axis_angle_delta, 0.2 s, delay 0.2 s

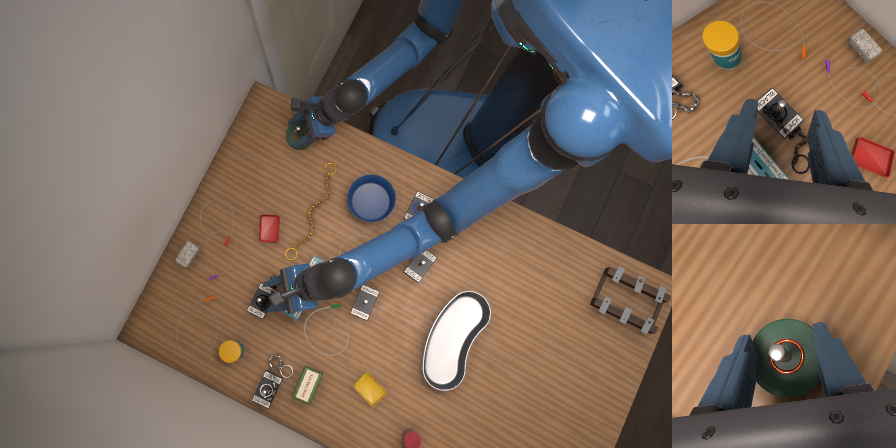R 490 -116 34, 60 -11 -79, -18 -98 0, 51. L 688 252 166, 64 -13 -75, -20 -98 0, 46. Base. Camera 564 356 1526, -5 -14 -99, -92 39 -1

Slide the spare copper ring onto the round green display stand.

right position: 0.0 0.0 0.7; gripper: 5.3
left position: 0.0 0.0 0.0
base: 0.0 0.0 0.0
